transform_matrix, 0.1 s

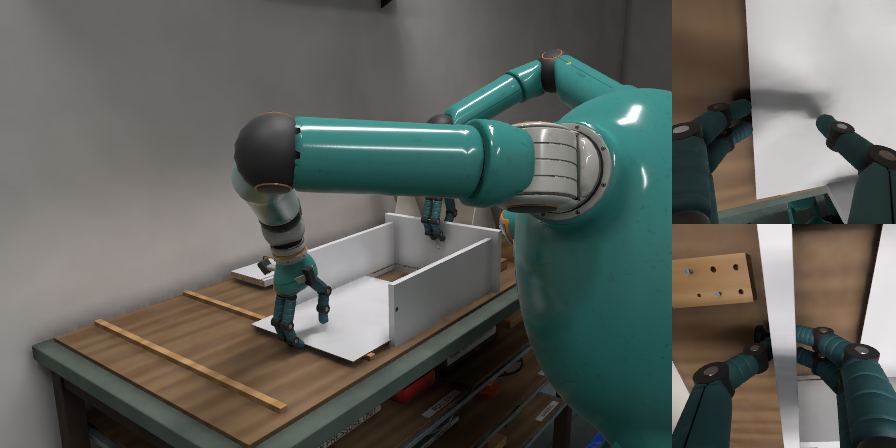R 451 -209 121, -1 -3 -100, 3 100 -3, 9, tips 0 -12 145, 12 14 145, -12 15 145. L 458 235 39, 0 -25 -97, -1 -97 25, 60, tips 0 39 145, 12 -38 147, -12 -38 147. Base. Camera -258 976 480, 64 -73 -24, -76 -65 -3
right matrix: -1.000 0.026 -0.012 0.451 0.027 0.999 -0.025 -0.209 0.011 -0.025 -1.000 0.121; gripper: 0.009; thumb: 0.000 -0.012 0.145; index: 0.012 0.014 0.145; middle: -0.012 0.015 0.145
left matrix: 1.000 -0.006 -0.005 0.458 -0.007 -0.969 -0.248 0.235 -0.003 0.248 -0.969 0.039; gripper: 0.060; thumb: 0.000 0.039 0.145; index: 0.012 -0.038 0.147; middle: -0.012 -0.038 0.147
base: 0.000 0.000 0.000

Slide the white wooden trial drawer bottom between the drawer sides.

right matrix: -1.000 0.025 -0.012 0.451 0.025 0.999 -0.020 -0.206 0.012 -0.020 -1.000 0.121; gripper: 0.000; thumb: 0.000 0.017 0.128; index: 0.012 -0.009 0.134; middle: -0.012 -0.011 0.133
left matrix: 1.000 -0.005 -0.004 0.457 -0.006 -0.968 -0.249 0.234 -0.003 0.249 -0.968 0.039; gripper: 0.059; index: 0.012 -0.037 0.146; middle: -0.012 -0.037 0.146
